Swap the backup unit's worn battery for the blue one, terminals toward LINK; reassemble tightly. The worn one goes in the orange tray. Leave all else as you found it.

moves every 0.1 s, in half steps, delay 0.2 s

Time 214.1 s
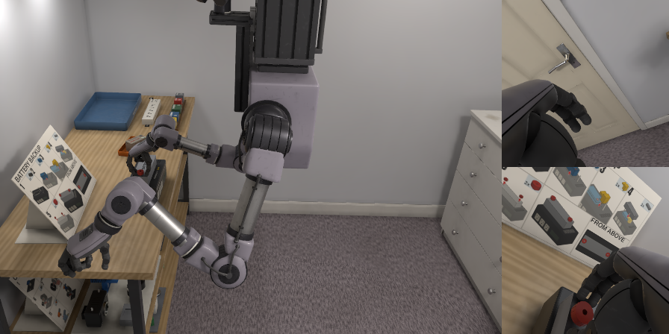C530 R403741642501600501400501507035t515522624i523572626m505572626r489540566l473538559e504715635 L411709469500600500596500529060t515491624i524416625m505416625r489460566l473463559e497711479

R498500501496392500500
R499498503497394499500t500502500i500497500m500497500
R500498500497396499500t500505500i499494500m500494500
R500498500497398497500i499494500
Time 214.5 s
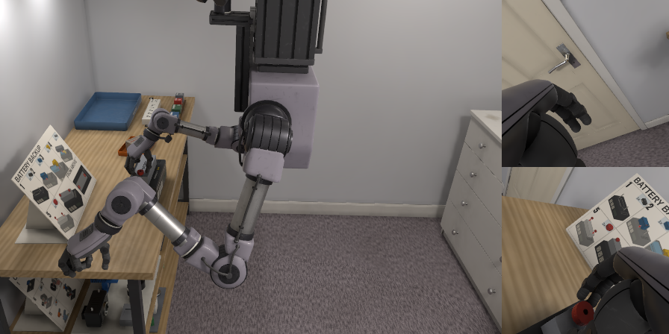C530 R402742642500600502424501435035t515522624i523572626m505572626r489540566l473538559e499706655 L411709469500600500596500529060t515491624i524416625m505416625r489460566l473463559e497712479

R498496501497412497500t500504500i499494500m500494500
R497496499497442499500t500504500i500495500m500495500
R500498500499490498500t500504500
R503500501501538497500t500501500i500497499
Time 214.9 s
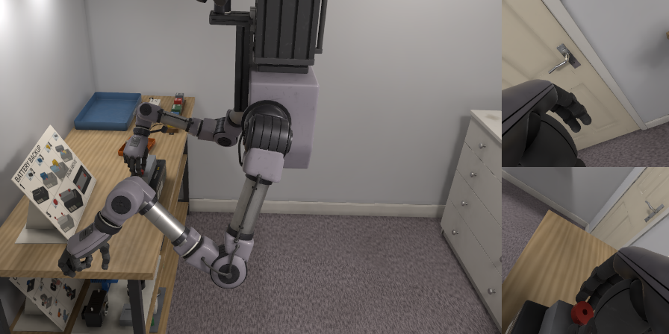C530 R402741642499600501483500401023t515527624i522565626m505565626r489540566l473538559e482701655 L411709469500600500596500529060t515491624i524416625m505416625r489460566l473463559e497712480

R503502501501576497500t501511497i499492497m500494497r500500499l500500499
R503502501500598500500t502519493i499488496m500490495r500500497l500500497
R501500502500606500500t502519493m500490495
R501500502501610502500t502517494r500500497l500500498
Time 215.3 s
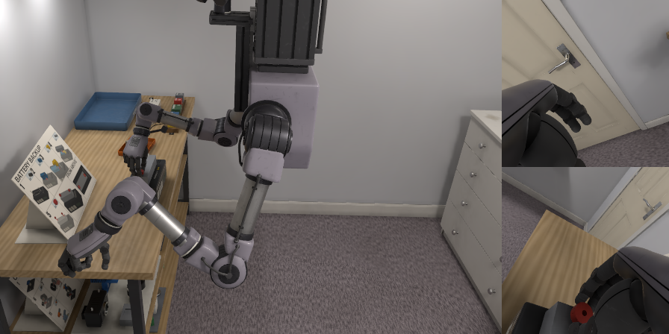C530 R402741642501600501467501406019t515529624i522563626m505562626r489540565l473538559e486702656 L411709469500600500596500529060t515491624i524416625m505416625r489460566l473463559e497712479

R500498500501608502500i499488496r500500497l500500498
R502498499501608502500t502517494l500500498
R500498500501608502500r500500497l500500498
R500498500501608502500
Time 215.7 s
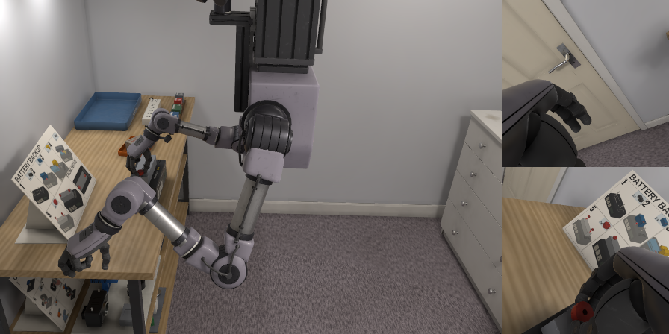C530 R402741642501600500411501454017t515531623i522563626m505562625r489540561l473538556e502709652 L411709469500600500596500529060t515491624i524416625m505416625r489460566l473463559e497712479

R500498500500608500500t502517495r500501497l500501498
R500498500502610499500
R502500499502608499500
R502500499502606499500r500501499l500501498
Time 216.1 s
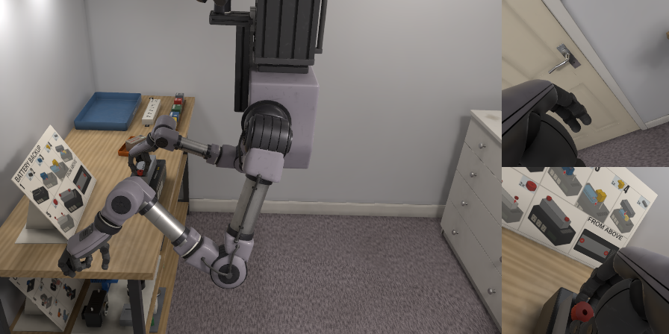C530 R402741642500600499404500529016t515531623i522563625m505562625r489540558l473538553e503716629 L411709469500600500596500529060t515491624i524416625m505416625r489460566l473463559e497712479

R502500499501608497500t502515495m500492497
R502500499501610497500i499489497r500501499l500501499
R502498499501608497500t502514496r500501499
R501498497501602497500t501510497i499493498m500495498
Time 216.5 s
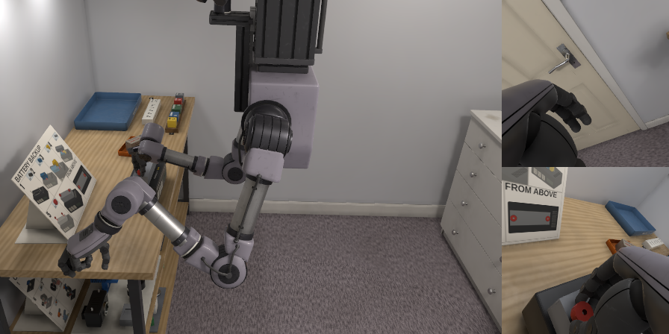C530 R402742642499600499451501587017t515531624i522563625m505562625r488542556l472540551e493715611 L411709469500600500596500529060t515491624i524416625m505416625r489460566l473463559e497712480

R499498498501586497500t500503499i500498499m500499499r500500501
R502498499501558497500t499500500i500500499m500501500r500499501
R502498499501508497500t500499500i500500499
R502500499499462498500i500501500m500501500
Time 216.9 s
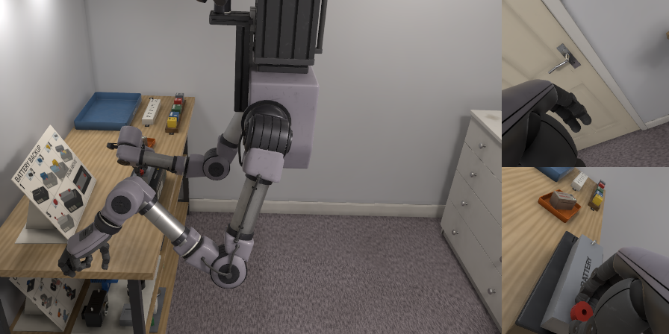C530 R402741642499600500520501598018t516531624i522564626m505562625r488543556l472540551e477709607 L411709469500600500596500529060t515491624i524416625m505416625r489460566l473463559e497712480

R502502499500424500500t500499500
R500500500500404500500t500497500i500502500m500504500
R500500500500394500500t499492500i501506500m500508500r500499503l500499503
R501500502500392500500r500499505l501498505
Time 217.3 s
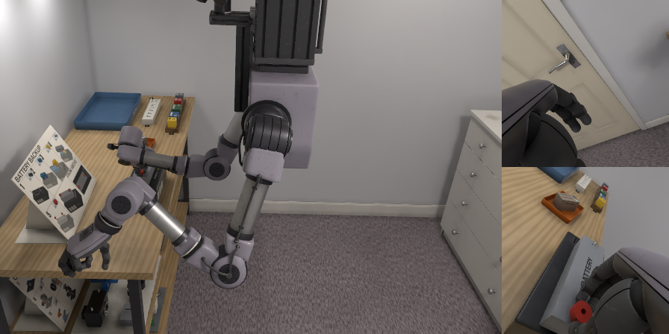C530 R402741642500600500502500600021t516529624i522566626m505564625r488542557l472540551e481711607 L411709469500600500596500529060t515491624i524416625m505416625r489460566l473463559e497712479

R501500502499394503500t500497500m500504500r500499506l501498506
R500500500499392503500i500501500r500499506l500499505
R501498502499394503500
R501498502498394501500l500500502
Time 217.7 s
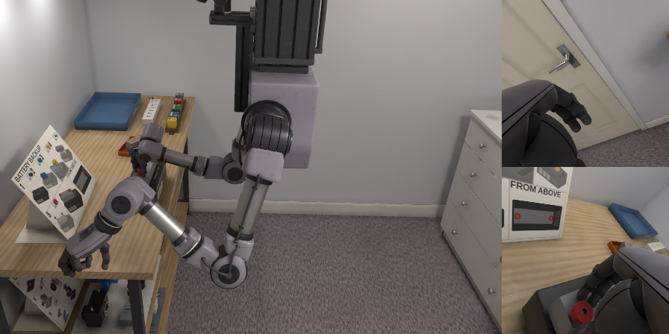C530 R402742642501600500433501574035t515522624i523572626m505571625r489540561l473538556e496716614 L411709469500600500596500529060t515491624i524416625m505416625r489460566l473463559e497711479

R501498502498392501500r500500501
R500498500498394501500
R500500500498392501500
R498498501497394499500
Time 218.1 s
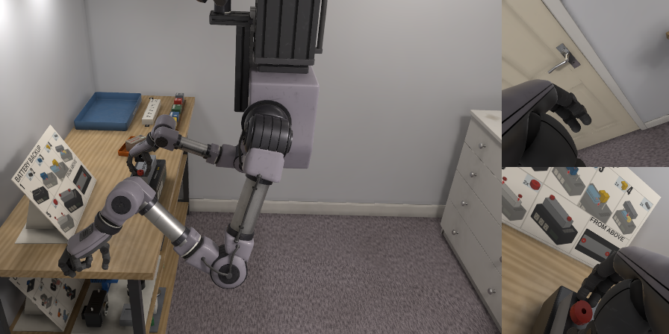C530 R403742642501600501400501508034t515523624i523572626m505571625r489540565l473538559e504715635 L411709469500600500596500529060t515491624i524416625m505416625r489460566l473463559e497711479

R498498501497392499500
R498498501496392500500t500501500i500497500m500498500
R499498503496392500500t500505500i499494500m500495500
R498496501497396499500t500508500m500495500
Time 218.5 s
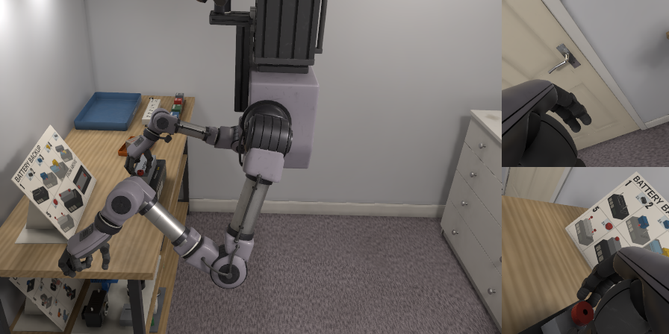C530 R403742642501600502423502436034t515523624i523572626m505571625r489540566l473538559e499707655 L411709469500600500596500529060t515491624i524416625m505416625r489460566l473463559e497712479

R497496499497414499500t500504500i499494500m500495500
R499498498497440499500t500503500i500495500m500495500
R500500500499490498500t500499500i500498500m500498500
R500500500499538498500t500510497i500495498m500496498r500500499l500500499
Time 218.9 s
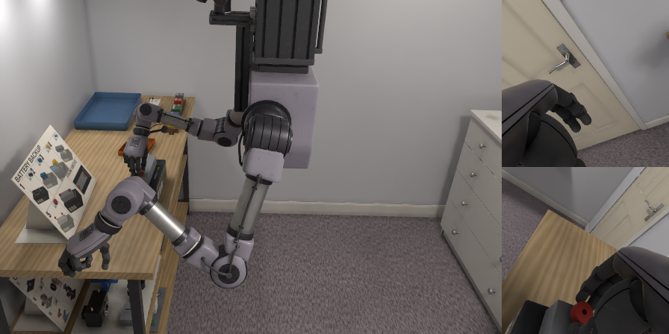C530 R402741642499600501483501401022t515529624i522566626m505566625r489540566l473538559e482701655 L411709469500600500596500529060t515491624i524416625m505416625r489460566l473463559e497712480

R503502501500576500500t501518494i499491496m500493496r500500497l500500497
R501500502500596500500t502520493i499490496m500492496
R502500499500606500500t503520493i499489496m500491496r500500497l500500498
R500498500500608500500t504522492i499487496m500490496r500500497l500500498
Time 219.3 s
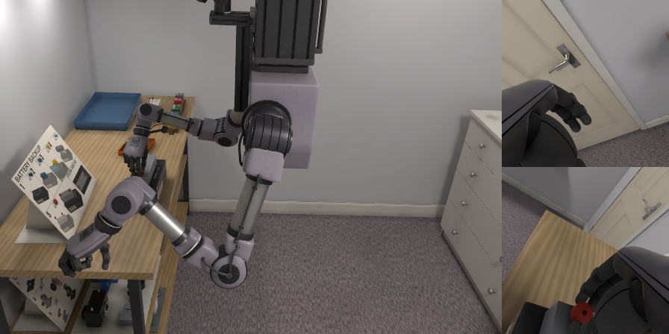C530 R402742642500600501467501406018t515531623i522563625m505563624r489540564l473538558e486702656 L411709469500600500596500529060t515491624i524416625m505416625r489460566l473463559e497712479

R500498500501608502500t504523492l500500498
R499498498501608502500r500500497l500500498
R499498498501608502500i499486495l500501498
R500500500501608502500r500501497l500501498
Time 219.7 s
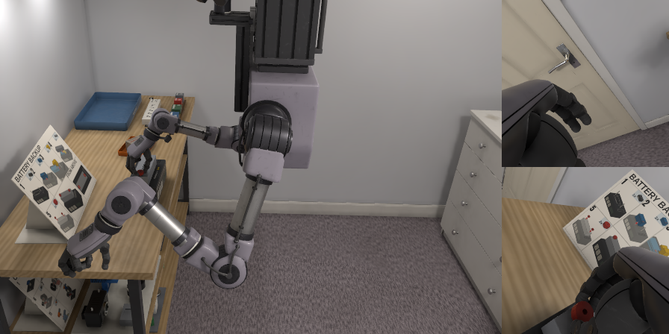C530 R403742642501600500411501455016t515532623i522563625m505563624r489540561l473538555e502709652 L411709469500600500596500529060t515491624i524416625m505416625r489460566l473463559e497712479

R500500500502608499500
R500498500502608499500l500501498
R499500498504606498500r500501499
R499500498504608498500
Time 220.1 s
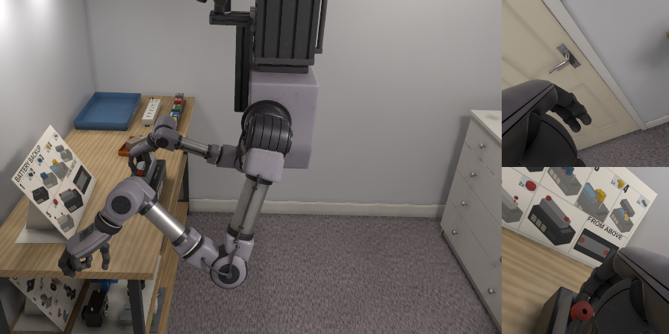C530 R403742642500600499404500530016t515532623i522563625m505563624r488541557l473539553e503716628 L411709469500600500596500529060t515491624i524416625m505416625r489460566l473463559e497712479

R500498500501608497500
R500498500501606497500t503523491r500502499l500501499
R500500500501608497500
R500500500502604499500t502516494i499490497m500493497r500501500
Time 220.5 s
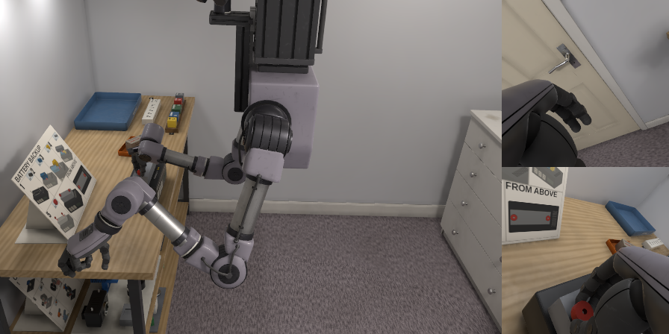C530 R402742642500600499451501587016t515532623i522563625m505562624r488542556l472539551e493715611 L411709469500600500596500529060t515491624i524416625m505416625r489460566l473463559e497712479

R500498500502586499500t501505499i500497499m500498499r500499501l500499501
R500498500501562497500t500499500i500501500m500501500
R502498499499534498500r500499500
Ri500501500m500501500
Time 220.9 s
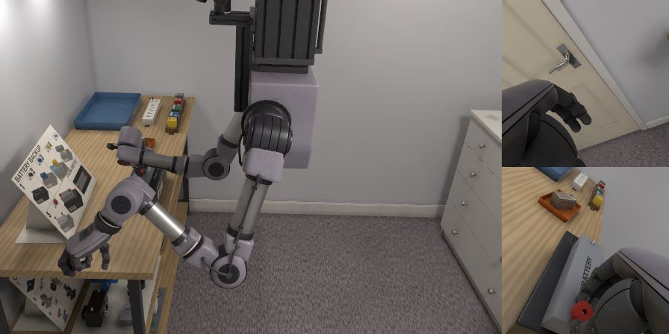C530 R402742642499600500520500598017t515531623i522564625m505563624r488543556l472540551e477709607 L411709469500600500596500529060t515491624i524416625m505416625r489460566l473463559e497712479

Rt500500499
Rt500497500i500503500m500503500
Rt500493500i501506499m500506500r500499503l500499502
Rt500493501i501506500r500499505l500499505
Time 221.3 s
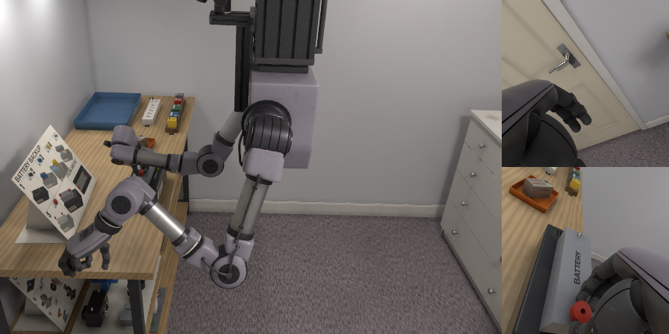C530 R402741642500600500535500594021t515530624i522566625m505564624r488542556l472539551e473707608 L411709469500600500596500529060t515491624i524416625m505416625r489460566l473463559e497712479

Ri500503500m500504501r500499505
R498500501500486500500r500499506l500499505
R500500500500464500500i500499500r500499505
R502502499500436500500l500500503
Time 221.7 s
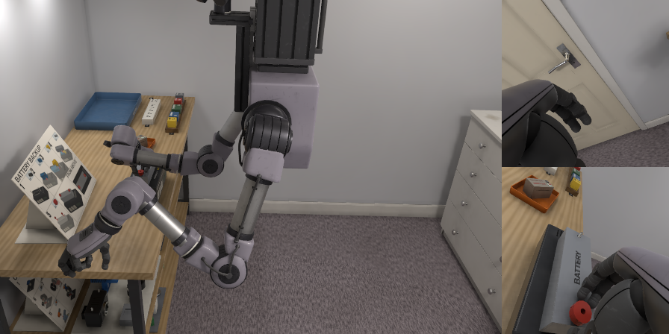C530 R402741642500600499535501594034t515523624i523572625m505570625r489541561l473538556e473707608 L411709469500600500596500529060t515491624i524416625m505416625r489460566l473463559e497712479

R502502499500412500500
R501500502501398502500
R501500502501394502500
R501500502501392502500
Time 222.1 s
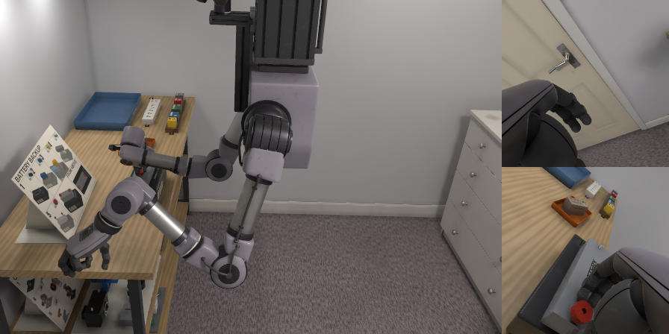C530 R402742642501600499493501600035t515522624i523571625m505571625r489540566l473538559e483711607 L411709469500600500596500529060t515491624i524416625m505416625r489460566l473463559e497712479

R501500502501394502500
R501498502498394501500
R500498500498394501500
R500498500498392501500
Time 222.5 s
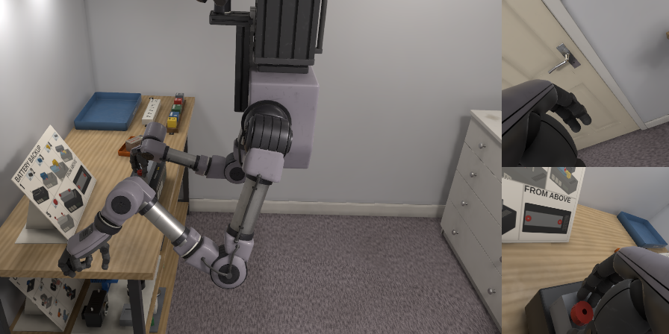C530 R402742642501600500426500567034t515522624i523571625m505571625r489540566l473538560e498716615 L411709469500600500596500529060t515491624i524416625m505416625r489460566l473463559e497711479

R500500500498392501500
R501500502498392501500
R500498500496396500500
R500498500496394500500
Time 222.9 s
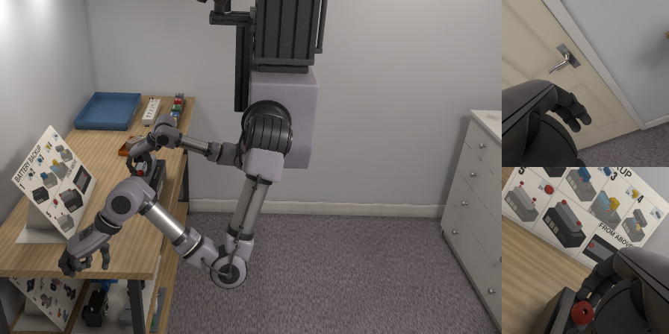C530 R403742642501600502400501496034t515522624i523571625m505571625r489540566l473538560e504714638 L411709469500600500596500529060t515491624i524416625m505416625r489460566l473463559e497711479

R499498503497394499500i500501500
R499498503497394499500t500504500i500497500m500496500
R498498501497392499500t500507500i499494500m500495500
R498498501497404499500t500505500i499491500m500495500
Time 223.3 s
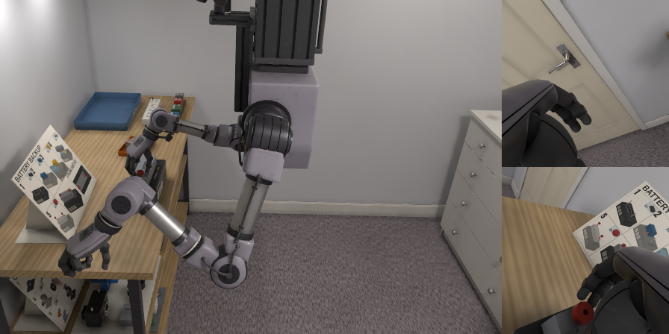C530 R403742642500600502429501429034t515522624i523571625m505571625r489540566l473538560e497706656 L411709469500600500596500529060t515491624i524416625m505416625r489460566l473463559e497712479

R497498499497424499500t500504500i500496500m500495500
R499498498497466499500t500504500i500496500m500496500
R500498500499516498500i500500501
R503500501501560497500t500506498i500497499m500498499l500500499
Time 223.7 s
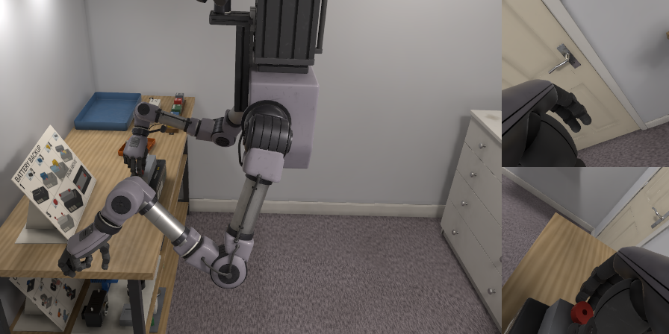C530 R402742642499600501489501401022t515528624i522564625m505565625r489540566l473538560e481701654 L411709469500600500596500529060t515491624i524416625m505416625r489460566l473463559e497712480

R503500501499588498500t501515495i499492497m500494497r500501498l500500497
R503502501500604500500t503522492i499488496m500489495r500500497
R500500500500606500500t503523491i499487495m500488494r500500497l500500498
R500500500501606502500t504523491i499486495m500487494r500500497l500500498
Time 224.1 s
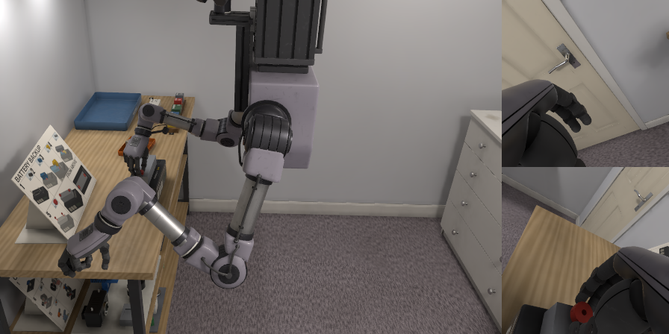C530 R402742642500600501458501409018t515530624i522563625m505563625r489540565l473538558e489703657 L411709469500600500596500529060t515491624i524416625m505416625r489460566l473463559e497712479

R500500500501608502500t504524491i499485495m500486494r500500497l500500498
R502498499501608502500r500500497l500500498
R500498500501608502500m500487495r500501497l500500498
R500500500500606500500
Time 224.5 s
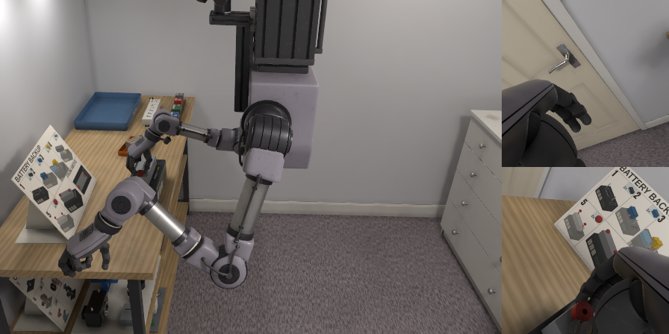C530 R402742642501600500407501463016t515532623i522563625m505562624r489540561l473538555e503710650 L411709469500600500596500529060t515491624i524416625m505416625r489460566l473463559e497712479

R499500498502608499500t503522492i499486495m500489495r500501498l500501498
R500500500502606499500t503520493i499487496r500501498l500501498
R501500497502608499500t503519494i499488496m500491496
R501500497502608499500t503518494i499489496r500501499l500501499
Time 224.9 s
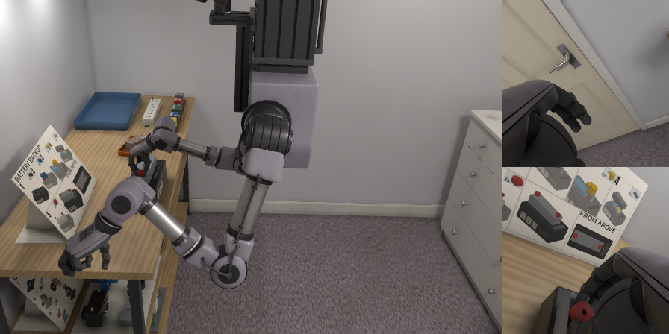C530 R402742642500600499408501538016t515531624i522563625m505562625r488541558l473538553e502716625 L411709469500600500596500529060t515491624i524416625m505416625r489460566l473463559e497712479

R499500498501608497500t502517495i499489497m500492497r500501499l500501499
R499500498501604497500t502516495i499490497
R499500498501606497500t502515495
R501500497501598497500t501508498i500495499m500496499
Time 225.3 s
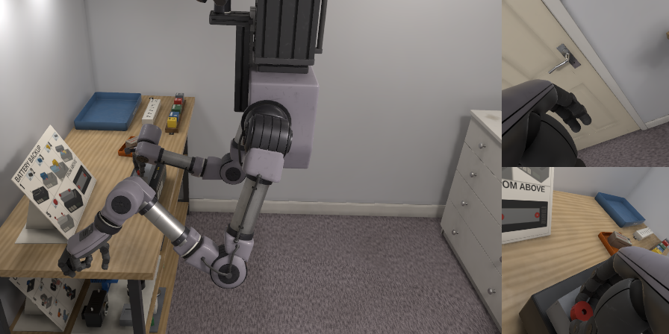C530 R402742642499600499452501588016t516531624i522563625m505562625r488542556l472539552e491714610 L411709469500600500596500529060t515491624i524416625m505416625r489460566l473463559e497712480

R501498497501576497500t501500500i500501500m500500499
R502498499501534497500t500499500m500500499
R500500500499484498500m500500499
R502500499500440500500t500499500i500500499m500500499
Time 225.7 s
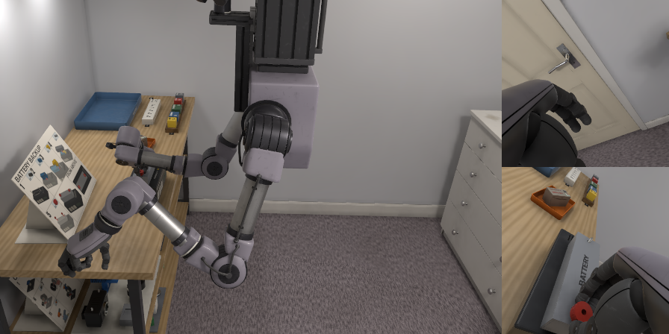C530 R402742642499600500526501597018t516530624i522564626m505563625r488543556l472540551e476708607 L411709469500600500596500529060t515491624i524416625m505416625r489460566l473463559e497712479

R502500499500412500500t500499500i500501500m500501500
R502500499500396500500t500495500i501505500m500506501r500499501l500499501
R501500502500392500500t499494500i501507500m500508501r500499505l500499504
R501500502501392502500m500506500r500497506l501498505
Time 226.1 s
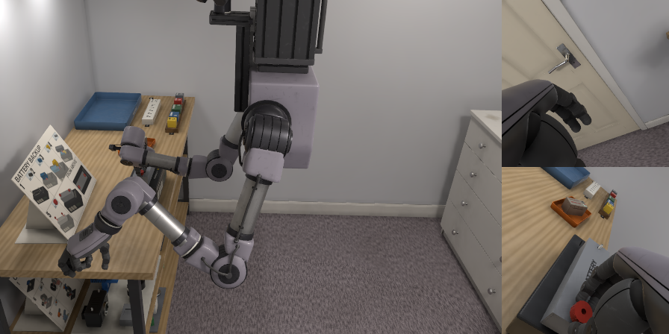C530 R402742642500600499494501600022t516529624i522566625m505564624r488543556l472540551e483712607 L411709469500600500596500529060t515491624i524416625m505416625r489460566l473463559e497712479

R500500500501394502500i500502500r500498507l500498505
R500500500501392502500r500499505l500499504
R501498502498392501500r500500504l500500503
R501498502498392501500
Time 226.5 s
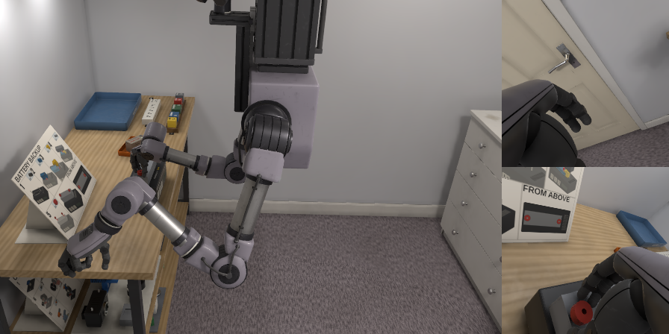C530 R403742642501600500427501568034t515523624i523572625m505571625r489540562l473538556e498716615 L411709469500600500596500529060t515491624i524416625m505416625r489460566l473463559e497711479

R500500500498392501500
R500500500498392501500
R501500502497392499500
R501500502497392499500
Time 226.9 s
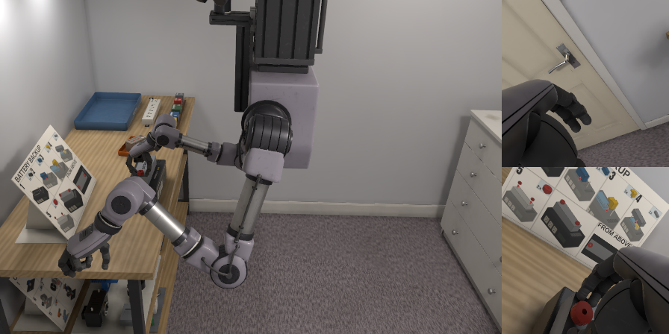C530 R403742642501600501400501498034t515523624i523571625m505571625r489540566l473538559e504714638 L411709469500600500596500529060t515491624i524416625m505416625r489460566l473463559e497711479

R498498501496394500500
R498498501497396499500t500503500i500496500m500497500
R498498501497392499500t500506500i500495500m500494500
R498498501497404499500t500504500i500495500m500496500
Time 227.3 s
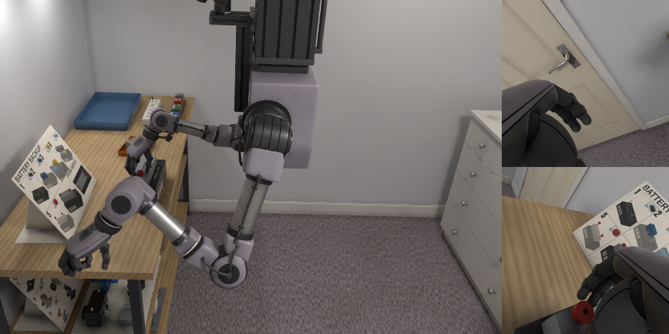C530 R403742642500600502429501429034t515523624i523572625m505571625r489540566l473538559e497706656 L411709469500600500596500529060t515491624i524416625m505416625r489460566l473463559e497712479

R498498501497422499500t500503500i500495500m500496500
R499498498499464498500t500503500i500495500m500496500
R500498500499514498500
R503500501499560498500t500501500i500499500m500501500
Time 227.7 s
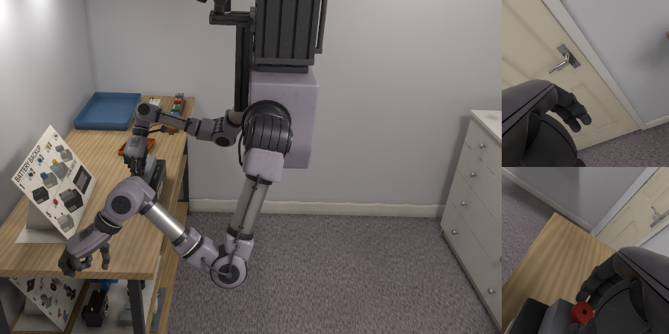C530 R402742643499600501489500401024t515527624i522566625m505566625r489540566l473538559e481701654 L411709469500600500596500529060t515491624i524416625m505416625r489460566l473463559e497712480

R503502501500588500500t501511497i500495498m500497498r500500498l500500499
R502502499500602500500t502521493i499489496m500491496r500500497l500500497
R500500500500606500500t503525490i499486495m500488495r500500497
R500500500501608502500t503523491r500500497l500500498
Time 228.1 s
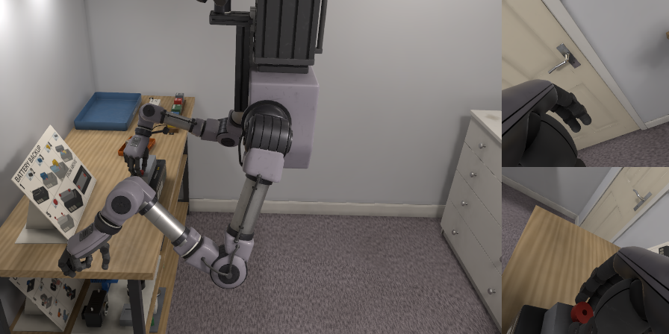C530 R403742642500600501458501409019t515530624i522563625m505565625r489540565l473538559e489703657 L411709469500600500596500529060t515491624i524416625m505416625r489460566l473463559e497711479

R500498500501606502500t503524491i499486495m500488495r500500497l500500498
R500498500501608502500r500500497l500500498
R498500501501608502500r500500497l500500498
R498500501502608499500r500501497l500501498
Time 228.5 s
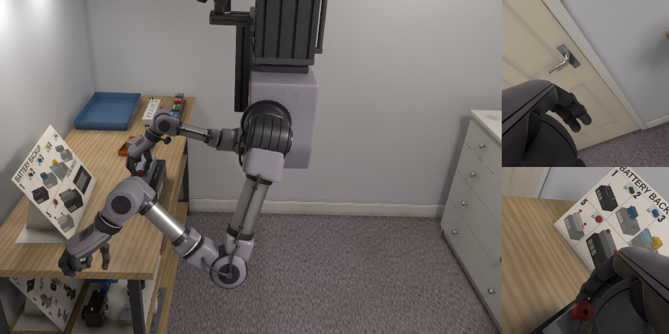C530 R403742642501600500407501463016t515532623i522563625m505563624r489540561l473538556e503710650 L411709469500600500596500529060t515491624i524416625m505416625r489460566l473463559e497712479

R500498500502606499500
R500498500502606499500
R500500500504608498500r500501498l500501498
R501500502503606497500
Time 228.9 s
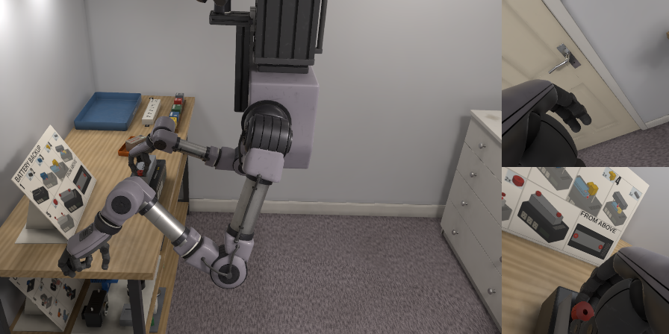C530 R402742642500600499408501538016t515532623i522563625m505563624r488541558l473538553e503716625 L411708469500600500596500529060t515491624i524416625m505416625r489460566l473463559e497712479

R501500502501604497500
R501500502502606499500
R502500499502604499500t502521492i499487496m500489496r500501500l500501500
R502498499501594497500t501510497i499494498m500495498
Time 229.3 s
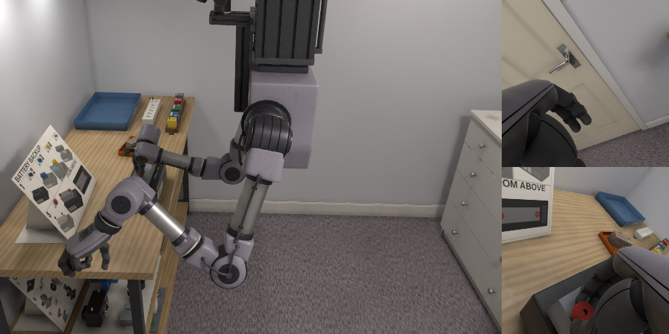C530 R402742642500600499452501588016t515532623i522563625m505563624r488542556l472539551e491714609 L411708469500600500596500529060t515491624i524416625m505416625r489460566l473463559e497712479

R503498501501576497500t500499500i500499500m500499500r500499500l500499500
R503498501501548497500i500500499m500500499r500499500l500499500
Ri500501500m500501500
R502500499498504501500t500501500m500502500
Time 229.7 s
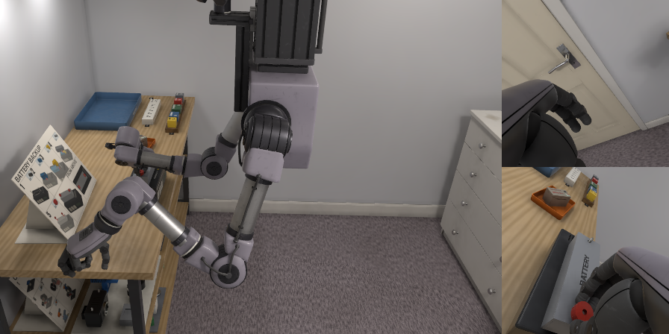C530 R402742642500600500526500597018t515531624i522563625m505564625r488542556l472540551e475708607 L411709469500600500596500529060t515491624i524416625m505416625r489460566l473463559e497712479

Rt500500499i500501500m500502500
Rt500495500i500504500m500505500r500500501l500500501
Rt500492500i501507500m500506501r500499505l500499504
Ri500505500r500499505l500499505
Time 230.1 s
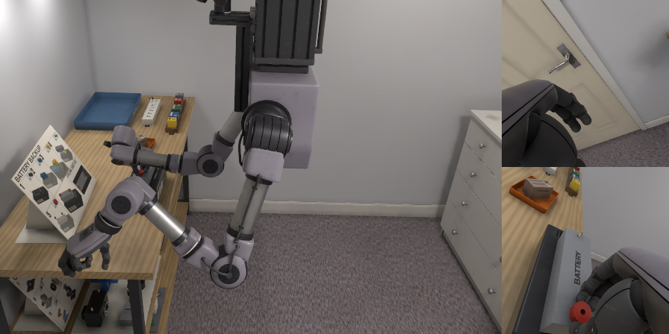C530 R402742642500600500535500594021t515529624i522566625m505565624r488542556l472539551e473707608 L411709469500600500596500529060t515491624i524416625m505416625r489460566l473463559e497712479

R500500500500498500500t500497501r500499506l500499505
R500500500500480500500r500499505l500499504
R500502500500454500500r500500504
R500502500500428500500r500500503l500500502
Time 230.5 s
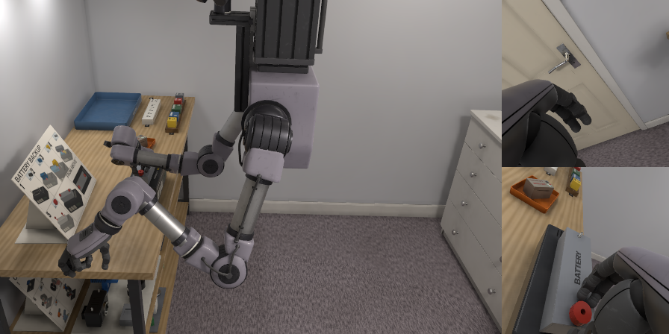C530 R402742642500600500534500594035t515522624i523572625m505571625r489540561l473538556e473707608 L411709469500600500596500529060t515491624i524416625m505416625r489460566l473463559e497712479

R500502500500406500500
R502500499500396500500
R503500501501394502500
R501500502499394503500
